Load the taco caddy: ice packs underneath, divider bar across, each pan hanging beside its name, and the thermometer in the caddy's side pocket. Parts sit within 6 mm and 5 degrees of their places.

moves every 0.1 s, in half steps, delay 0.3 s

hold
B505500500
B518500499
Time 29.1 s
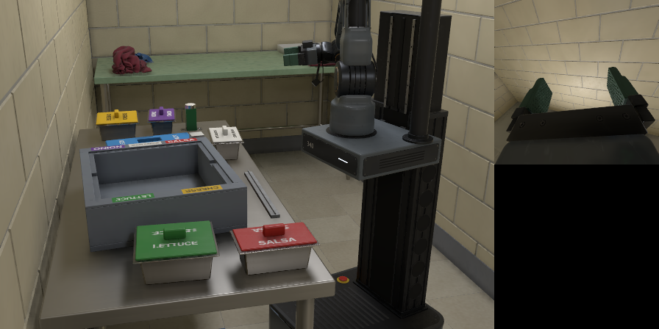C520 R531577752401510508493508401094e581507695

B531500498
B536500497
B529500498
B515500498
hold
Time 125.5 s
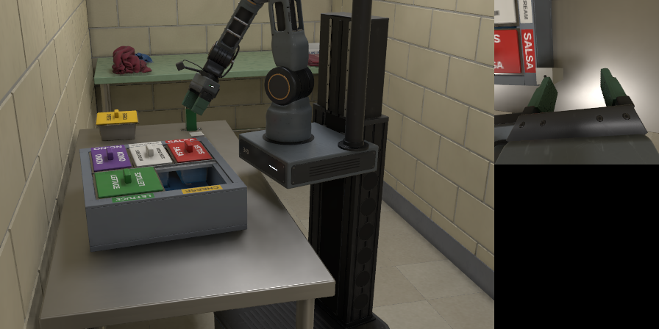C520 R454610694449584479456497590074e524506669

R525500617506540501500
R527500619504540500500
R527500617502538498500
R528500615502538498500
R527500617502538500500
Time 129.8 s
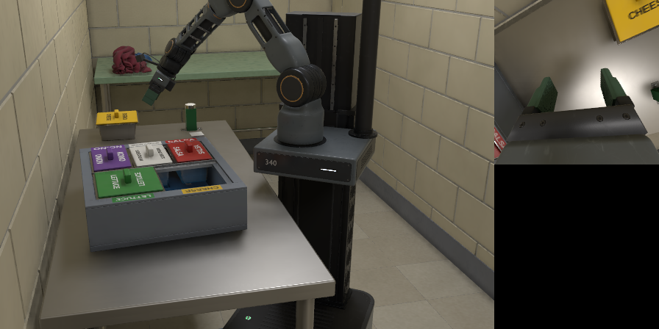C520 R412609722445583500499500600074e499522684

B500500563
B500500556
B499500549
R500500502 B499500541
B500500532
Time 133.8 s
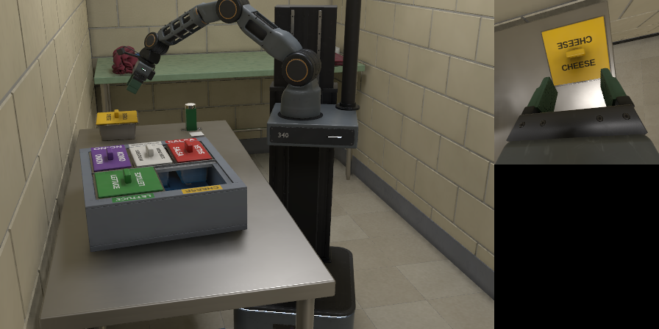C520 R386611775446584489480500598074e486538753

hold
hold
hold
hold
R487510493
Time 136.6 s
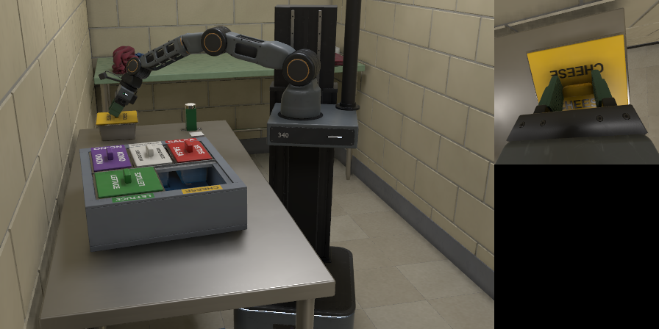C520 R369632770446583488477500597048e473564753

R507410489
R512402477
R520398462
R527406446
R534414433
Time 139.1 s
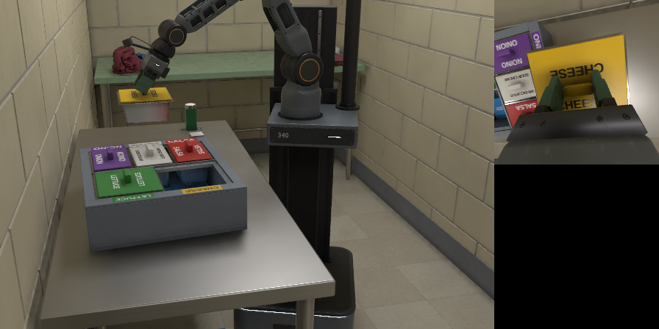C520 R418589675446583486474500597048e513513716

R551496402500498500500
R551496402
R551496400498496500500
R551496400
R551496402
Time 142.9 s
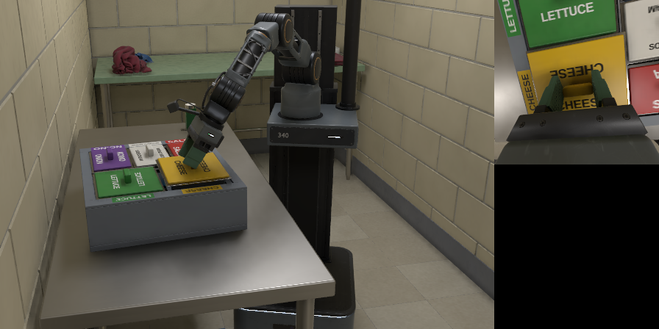C520 R462616587447584486469496595048e519545667

R502502496498500500500
R502500498494500499500
R502502502494500497500
R502504502496500498500
R502504502496500498500
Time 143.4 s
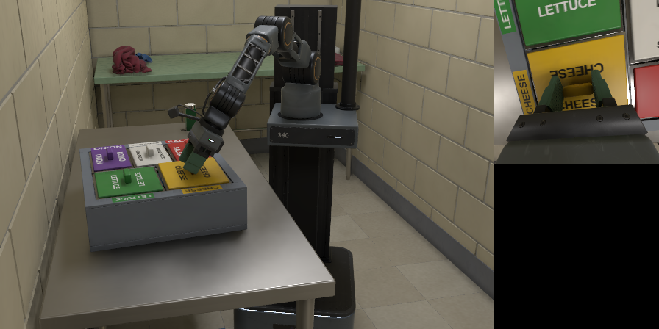C520 R463619586447584486469497595048e519547666

R502502502
R502502502
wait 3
R500504502500500500523
hold
R500502502
R500500500
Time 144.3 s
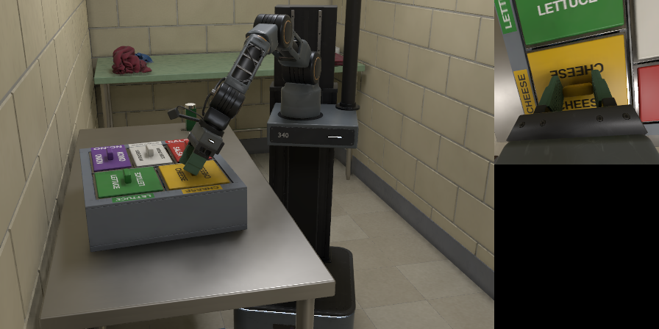C520 R463620586448584483469501595048e518546666

R498496500
R500494500
R500480502
R497468506
R486462525500502500500
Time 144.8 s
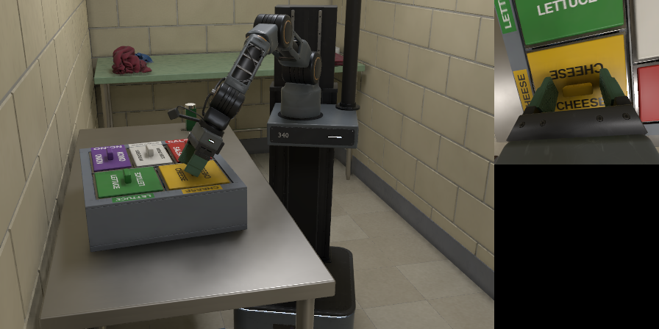C520 R463620586448584483469501595071e518546666

R471466552498502498500
R457472578498504498500
R451482594498504498500
R452490602498504496500
R454492606498504496500
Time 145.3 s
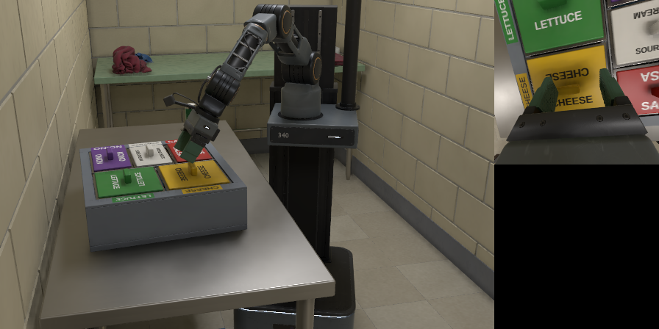C520 R459612594448584482470502595071e518539671

R458494607498504498500
R460496607500506498500
R462498607500506498500
R464498609500506498500
R468500612500504498500
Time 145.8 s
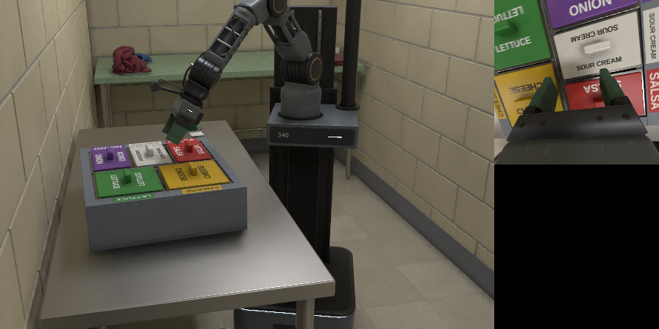C520 R446610621450585483474504596071e514526686

R472500612500506498500
R474498612500506498500
R476498612500506498500
R479500615502506498500
R481500617502506498500
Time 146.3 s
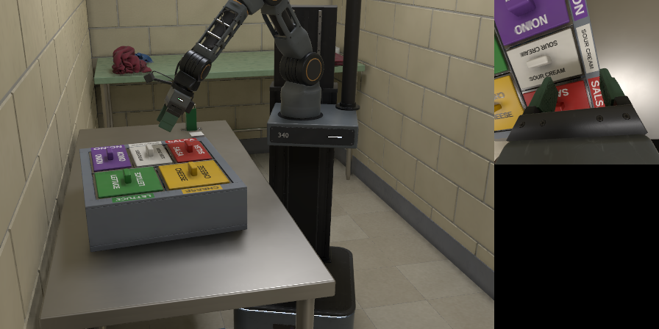C520 R438610650450585485478505598071e513518701

R485500615502506498500
R487500615502506498500
R491500616502506498500
R493498616502506498500
R495498616502506498500
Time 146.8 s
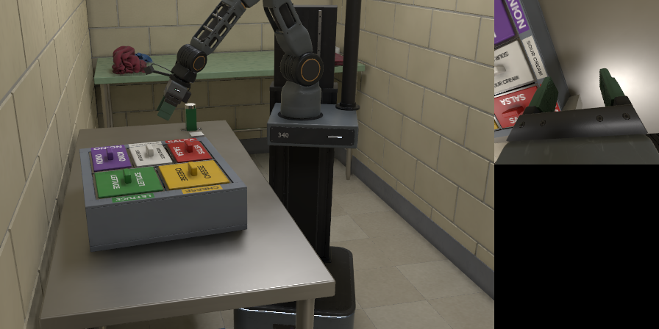C520 R433610680451586488483504598071e514513714

R497500616502506498500
R502500615502506498500
R505500617504506498500
R507498615504506498500
R511500616504506498500
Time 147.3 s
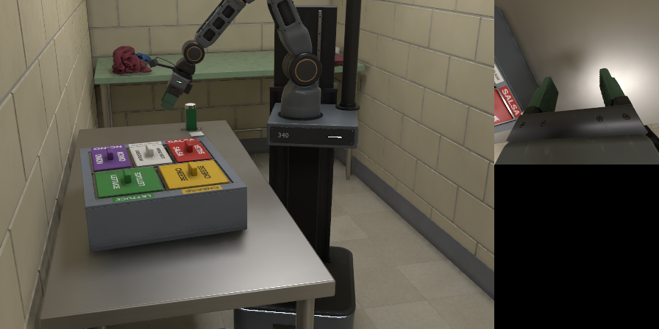C520 R431610710452587491488504599071e517511724

R513500616502506498500
R517500616502506498500
R519500616502506498500
R523502617504506496500
R524504615502506496500
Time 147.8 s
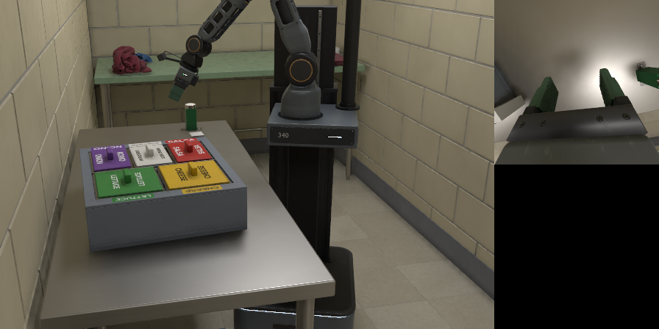C520 R434610740452588495494502600071e519510733

R526504611502506496500
R530506609502506498500
R531508601502506498500
R528510587
R522512570500504498500
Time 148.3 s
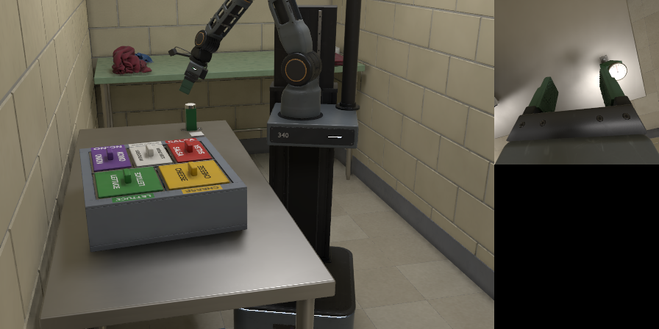C520 R440610770454589499499500600071e520510742

R516514548
R511516529500502498500
R505510512
hold
hold
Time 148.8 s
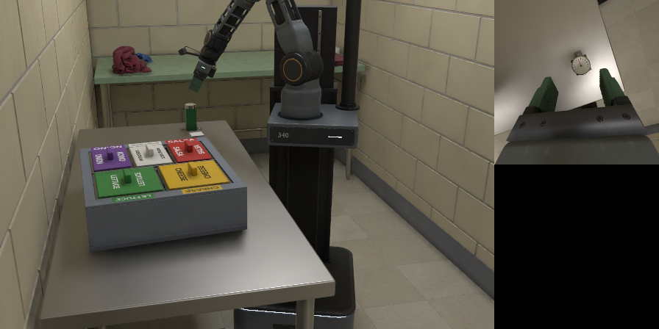C520 R446613790455589501502500600071e518513751

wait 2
R492516499
R484530501
R476546502500502500500
R474550504
R476548502
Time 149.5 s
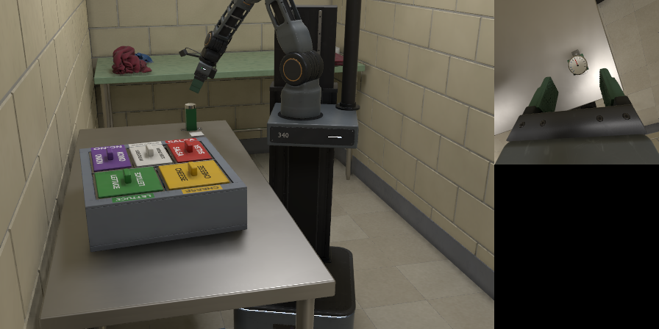C520 R446616790456590501502500600071e516515753

R480540500
R484530501
R490522501
R494510499
hold
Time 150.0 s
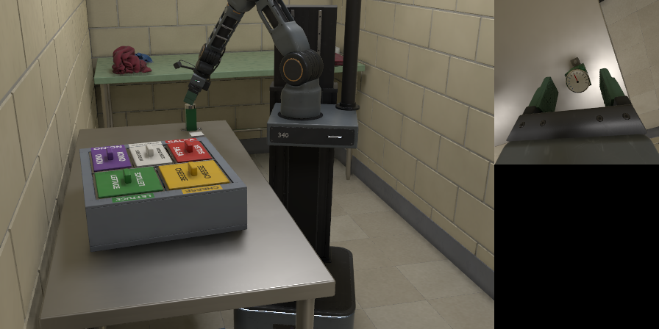C520 R440627791456590502503500600071e508520757

hold
hold
R500500500500500500460
R500500500500500500460
R500500500500500500460
R500500500500500500460
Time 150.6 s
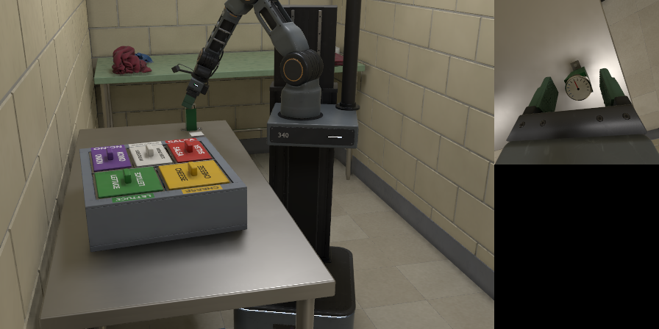C520 R438630790455590502503500600071e506522758

R500500500500500500460
R500500500500500500460
R502500500500500500460
R502500500500500500490
R500498500500500500490
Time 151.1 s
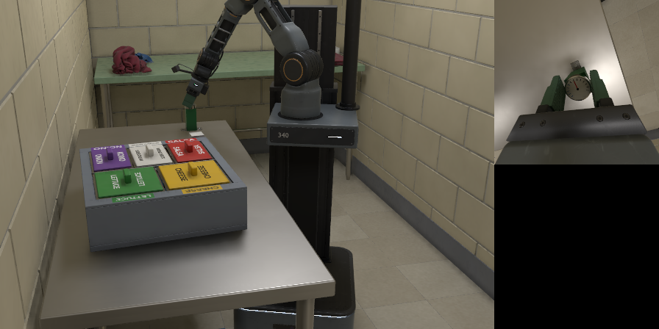C520 R438630790455589502503500600042e506522758

R500482500500500500490
R500462500
R500440500
R500424500
R500408498
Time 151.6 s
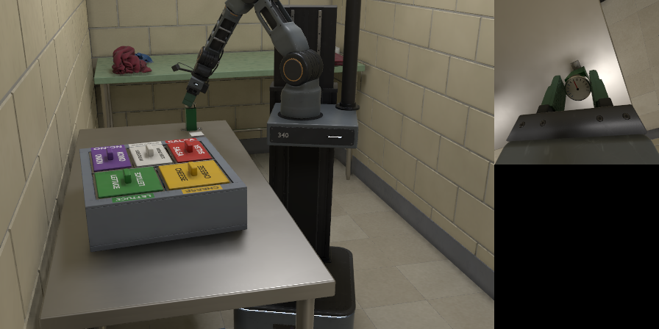C520 R438627791455589502503500600041e506521758

R501400492
R505410464
R508428434
R512450411
R515466399500498500500
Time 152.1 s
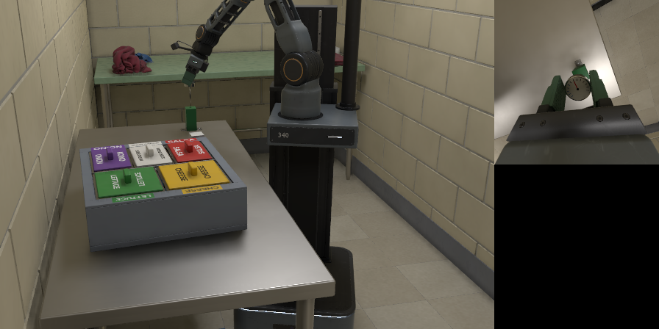C520 R439605789455589502503499600041e517513750

R516478393
R516484393
R516490391
R516494391
R514496391
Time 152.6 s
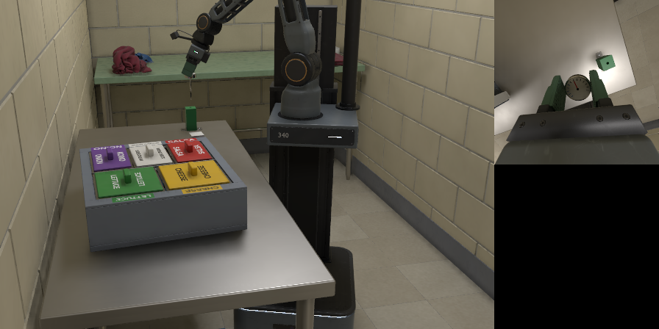C520 R443594765455589502503499600041e530507737

R514498391
R516500389
R516500389
R516500389
R516502389
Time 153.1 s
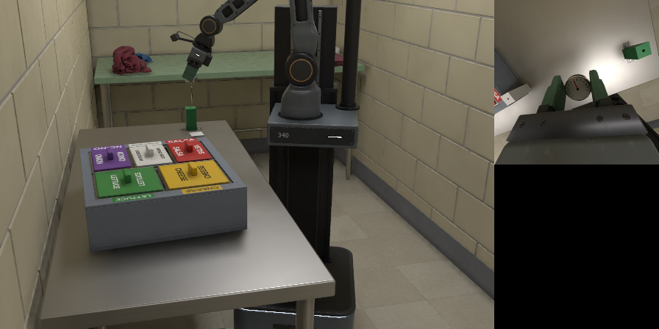C520 R447593737455589502503499600041e541505730

R516504387
R516504389
R516504389
R516506389
R514508393
